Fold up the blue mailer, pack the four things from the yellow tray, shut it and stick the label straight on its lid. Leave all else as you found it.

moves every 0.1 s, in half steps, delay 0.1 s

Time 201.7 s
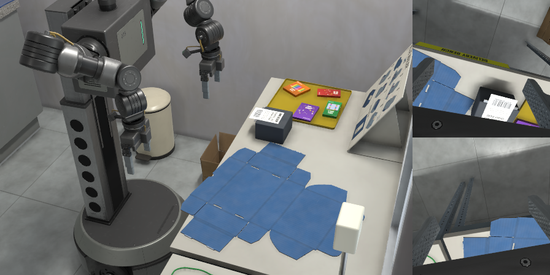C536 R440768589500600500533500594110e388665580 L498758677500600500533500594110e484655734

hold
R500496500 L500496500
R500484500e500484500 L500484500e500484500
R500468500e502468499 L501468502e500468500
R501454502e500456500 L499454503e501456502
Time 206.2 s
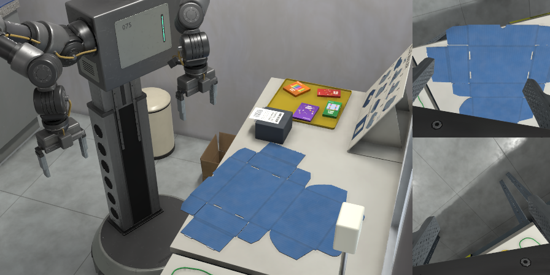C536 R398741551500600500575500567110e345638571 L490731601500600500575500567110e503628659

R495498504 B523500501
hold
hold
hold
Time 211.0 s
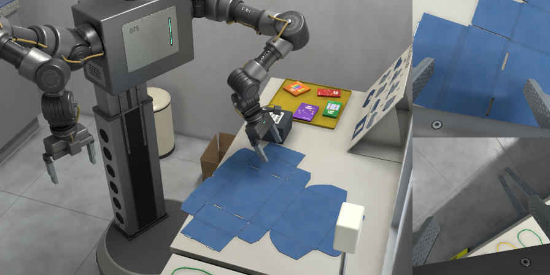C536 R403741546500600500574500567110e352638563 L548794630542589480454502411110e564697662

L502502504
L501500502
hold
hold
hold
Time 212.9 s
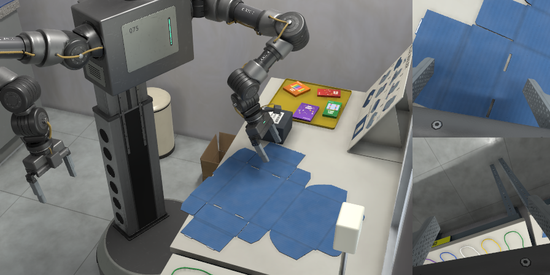C536 R391752540517598493549498587110e329657569 L549795631542588480457500410110e565698663

R516560507489456489500e472588496
R531564511487450490500e484590492
R545566514485444491500e496594484
R559564517482440492500e509596475
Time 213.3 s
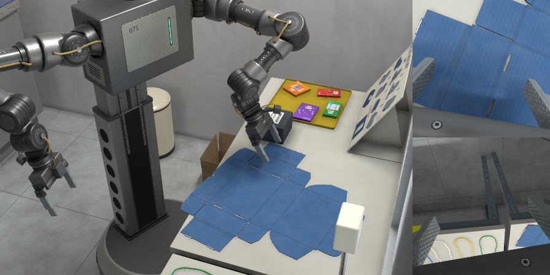C536 R394765541527596492519502598110e322675569 L549795631542588480457500410110e565698663

R568558518481436495500e522586469
R580554522479430496500e536582462
R585550524475428497500e546576460
R588538520471426497500e554556459
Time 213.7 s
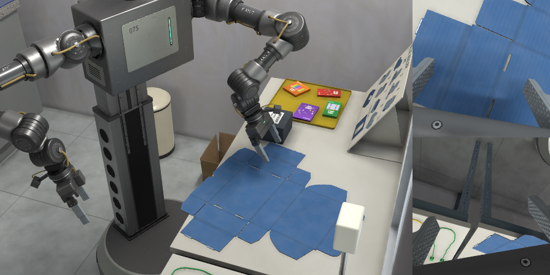C536 R408778545535594494473516595110e327694562 L549795631542588480457500410110e565698663

R590530520470422499500e566546454
R587522517467422503500e576532452
R583518514463424504500e581524454
R577510508461426505500e580512459
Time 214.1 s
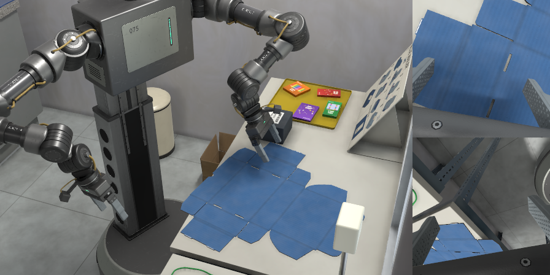C536 R426784549538592494429533561110e340704553 L549795631542588480457500410110e565698663

R569502505462428507500e579496461
R560496499461430509500e578484464
R553492493460434512500e577476467
R545490488460438514500e573472473
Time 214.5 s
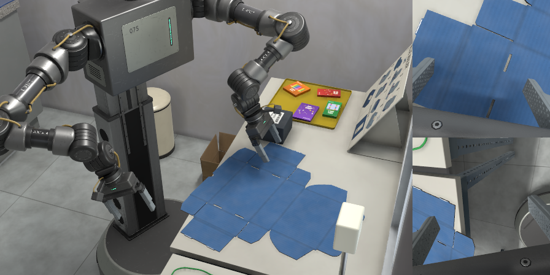C536 R441786550538592488408539506110e357704544 L549795631542588480457500410110e565698663

R539486484462442513500e565468480
R532484483465450514500e560468482
R526482479467456514500e552464485
R521482478470460512500e547464489
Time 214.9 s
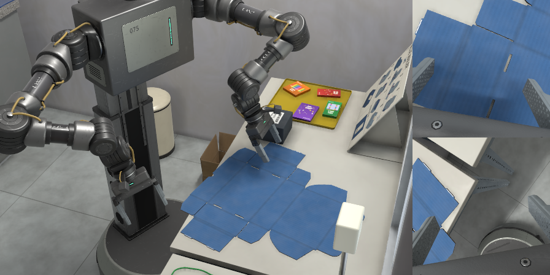C536 R450783546535591478412524458110e371698539 L549795631542588480457500410110e565698663

R516484481475468512500e538470493
R511486485479474511500e532472494
R509486485483480507500e522474495
R504494490488486507500 L499504503500498500500
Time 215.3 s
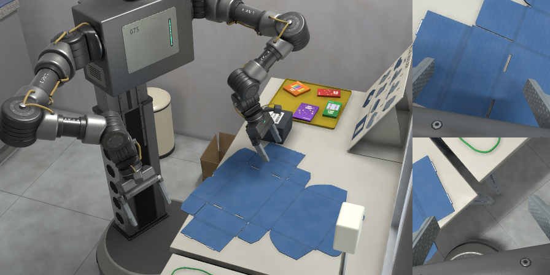C536 R453779542534589470425506435110e379691538 L549794631542588480457500410110e565697663

R502494495
R504496498498498501500
hold
hold
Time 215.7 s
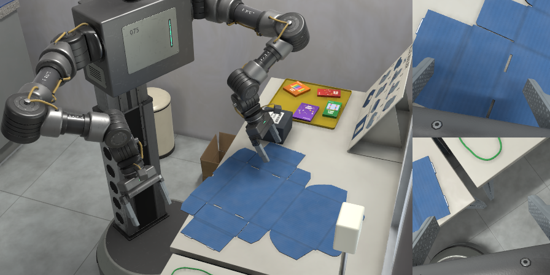C536 R454778541533588467429500430110e382689537 L549795631543588480458500409110e565698663

R503502503500500500479 L500500500500500500460
R534512519 L500508500500500500460
R569524537500500500460 L501516502500500500460e496504495
R588532546500500500461 L503522501500500500460e495506493
